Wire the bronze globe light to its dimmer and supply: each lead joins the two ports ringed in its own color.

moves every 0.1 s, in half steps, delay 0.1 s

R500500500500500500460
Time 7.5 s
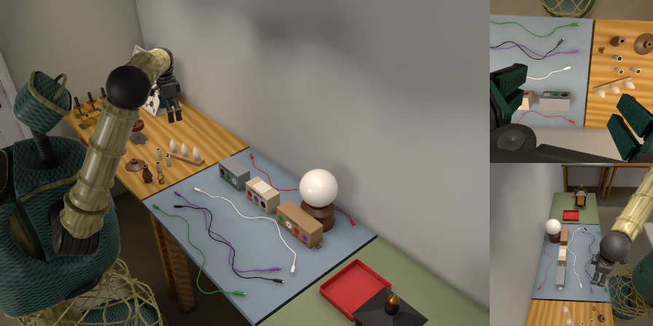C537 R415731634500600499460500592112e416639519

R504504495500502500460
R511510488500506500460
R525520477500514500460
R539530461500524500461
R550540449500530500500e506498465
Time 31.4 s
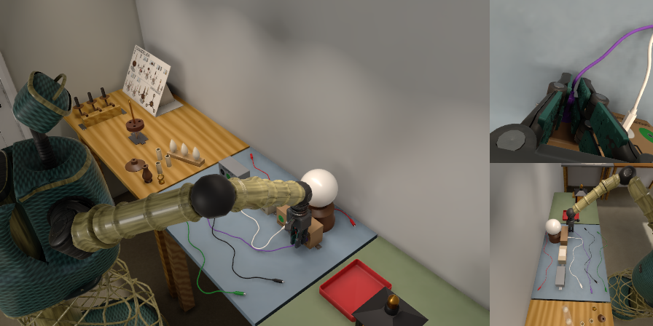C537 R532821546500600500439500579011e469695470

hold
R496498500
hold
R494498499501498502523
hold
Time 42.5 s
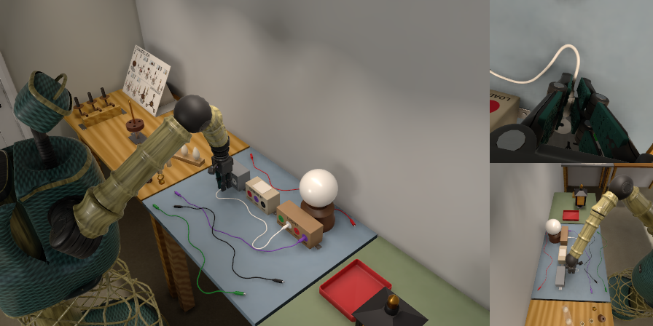C537 R461821632500600500438501578011e452679546

R515498512e508512502
R515498512e505508504
R516500514e505508504
R519498514502502499500e502506503
R519498514e500506504
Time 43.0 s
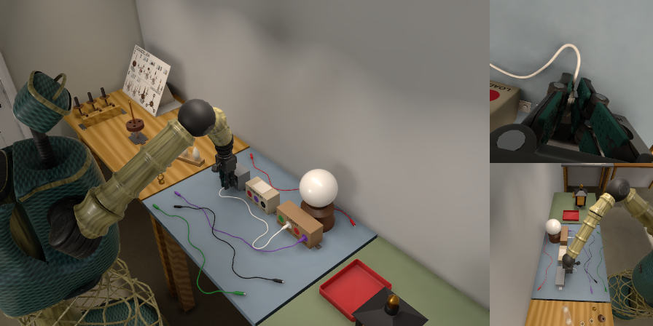C537 R464821634499600499438500579011e454683547

Re499502503
R514498510
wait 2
R505498504
R497498499
R496498498
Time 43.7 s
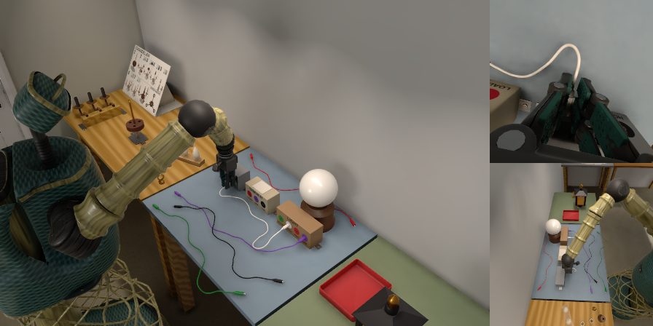C537 R464821634499600499439500579011e454682547

R496498498
hold
hold
R496498498500500500523
hold
hold
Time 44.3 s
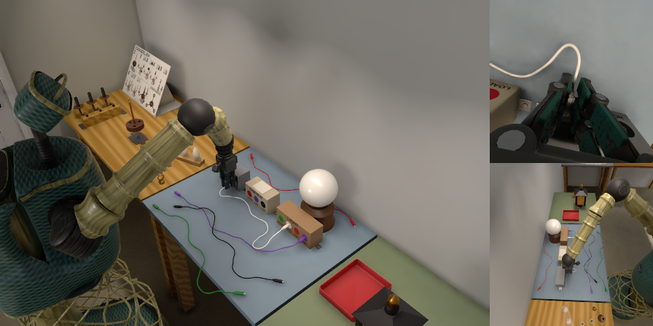C537 R464822634500600500439500579016e453681547

hold
R500500500
hold
R497492499
R496482498500498500500
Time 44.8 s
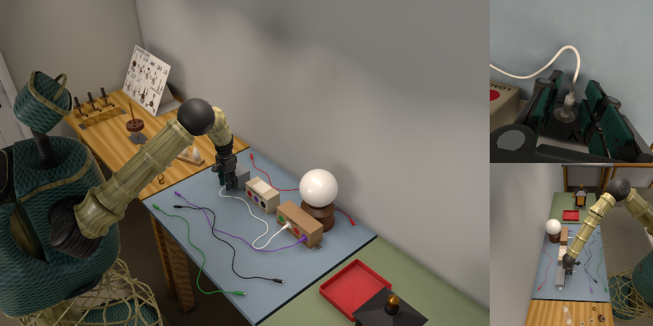C537 R463821634500600500439500579034e453681547

R490472492500490500500
R481464486500480500500
R475462483500470500500
R472470482500466500500
R470480486500464500500e508494471
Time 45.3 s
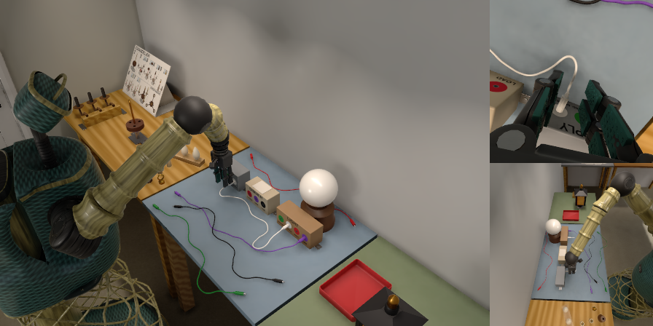C537 R458813630500600500424500565034e452676540

R467484490500464500500
R461490494498464501500
R455496500498462501500
R453500504500462500500
R453502504500464500500e503506501
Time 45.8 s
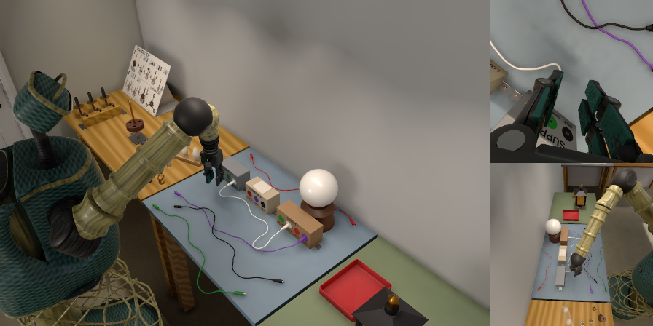C537 R448810630500600500406500535034e452675537

R452500503500464500500e506508501
R453500504500464500500
R453500504500464500500
R453500504498464501500
R453500501498462501500
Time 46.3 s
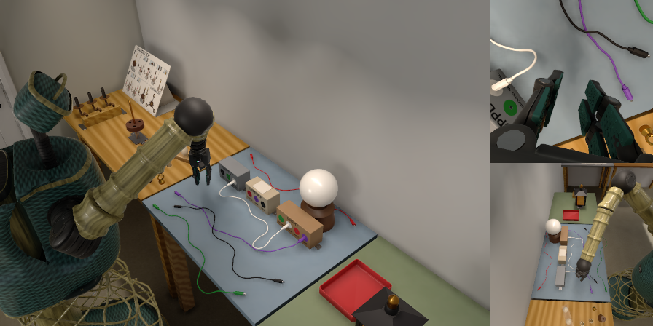C537 R435810630500600500400500502034e453676539

R452502503500462500500e506510506
R453504504501464502500e505512508
R454506503501464502500e504512509
R457508504500464500500e503512512
R459512503500464500500
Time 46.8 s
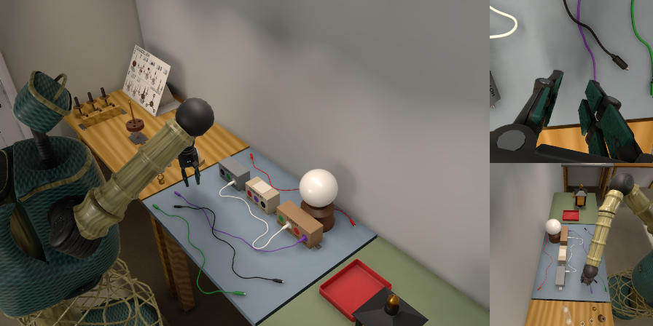C537 R423812631500600500405500468034e453679542

R461516502500464500500
R463520502500464500500
R464522504500462500500
R463526502500462500500e510528522
R468524502500468500500
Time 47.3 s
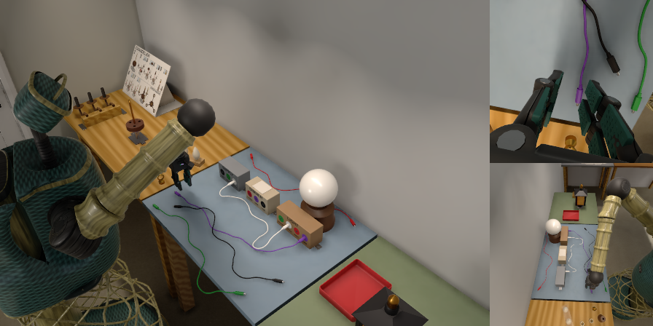C537 R413817631500600500422500437034e454683547

R477520501500474500500
R485512503500484500500
R494506502
R498502501500498500500
hold
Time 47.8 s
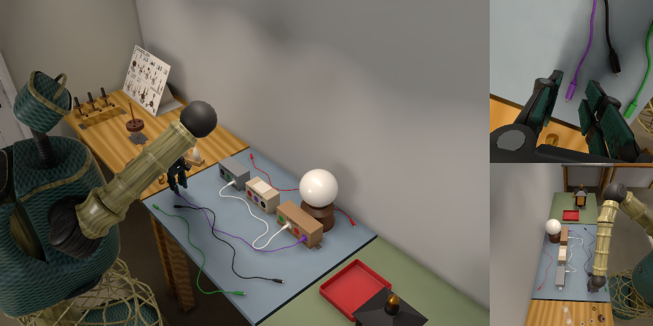C537 R409820632500600500431500428034e454686550

hold
R499508498500502500489
R500520496500504500500
R498534494500504500500
R498540494500504500500
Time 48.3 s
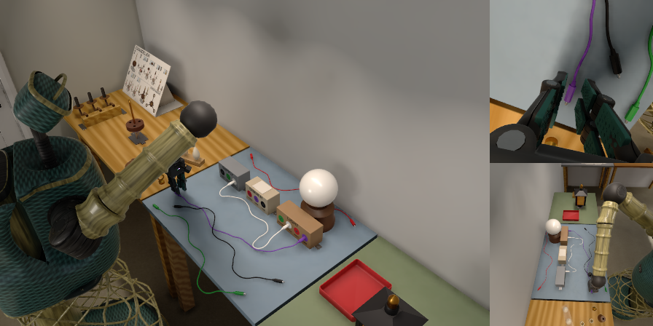C537 R409824631500600500430500429023e454687552

R498536497e505520516
R499526498500502500500
R500518500
R498512501
R498506501
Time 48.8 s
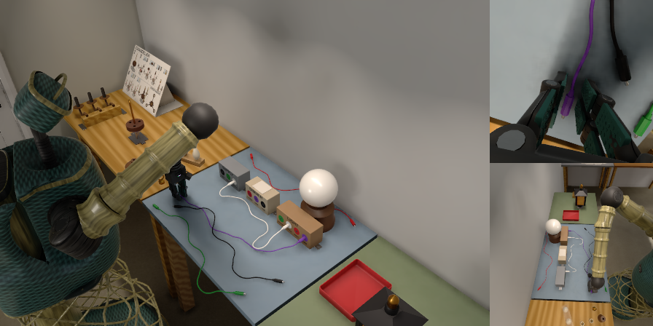C537 R409831630500600500428500430023e455690555

hold
R500506500500500500477
hold
hold
hold
hold
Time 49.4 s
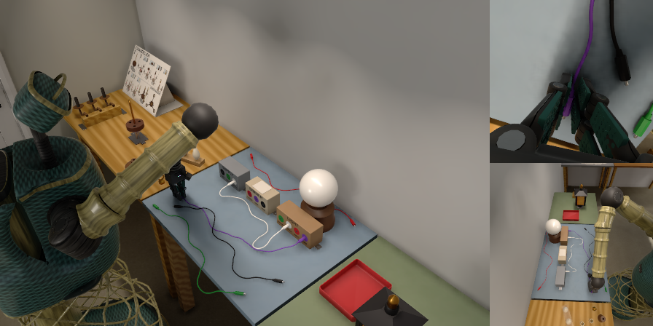C537 R409831630500600500428500430011e455691556

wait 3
R501490502
R504476500500504500500
R513456494500516500500
R525446487500530500500e500466455
R532446479500536500500
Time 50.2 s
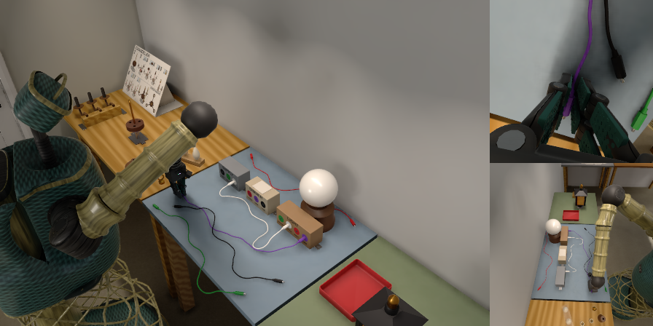C537 R411824630500600500423500436011e454685550

R538456478500538500500
R546468475498540501500
R553478471498540501500e507482452
R559488467500540500500e511486450
R564494463500538500500
